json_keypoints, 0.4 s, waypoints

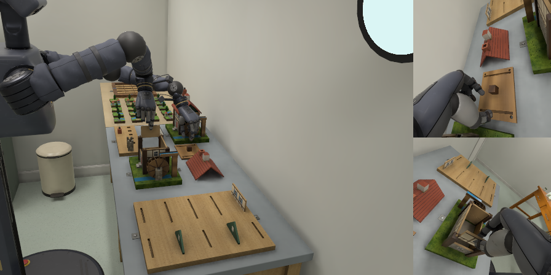R 474 -54 1015, 0 -4 -100, -16 -99 4, 0, tips 15 39 125, 16 55 126, 6 44 69, -10 40 61, -21 40 56. L 668 36 912, 0 0 -100, -41 91 0, 20, tips 15 -22 124, 16 -72 126, 7 -44 74, -10 -40 66, -21 -39 59. Base. Camera 163 -1264 1499, 39 84 -39, 92 -39 6
{"right": {"points": [474.7, -49.2, 1134.6, 476.1, -44.1, 1014.3, 472.8, -63.8, 1015.1], "thumb": [14.8, 39.0, 124.8], "index": [16.1, 54.6, 126.3], "middle": [6.4, 43.7, 68.7], "ring": [-9.7, 40.2, 61.5], "little": [-21.3, 39.5, 55.6]}, "left": {"points": [668.7, 36.7, 1031.8, 659.9, 54.7, 911.7, 676.6, 17.9, 911.8], "thumb": [15.0, -22.5, 124.5], "index": [15.6, -71.8, 125.8], "middle": [6.6, -43.8, 73.8], "ring": [-9.8, -40.0, 66.1], "little": [-21.4, -39.2, 59.4]}, "base": [0.0, 0.0, 0.000]}

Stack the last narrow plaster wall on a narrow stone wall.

{"right": {"points": [475.8, -50.3, 1128.4, 476.2, -44.8, 1008.1, 472.9, -64.8, 1008.9], "thumb": [15.7, 45.9, 122.9], "index": [17.3, 47.1, 124.0], "middle": [6.4, 43.7, 69.1], "ring": [-9.8, 40.4, 62.1], "little": [-21.0, 39.5, 55.5]}, "left": {"points": [668.7, 36.7, 1031.7, 660.0, 54.4, 911.7, 676.6, 18.1, 911.8], "thumb": [15.1, -22.4, 124.5], "middle": [6.5, -43.9, 73.9], "ring": [-9.8, -39.9, 66.1], "little": [-21.2, -39.3, 59.5]}, "base": [0.1, 0.0, 0.000]}
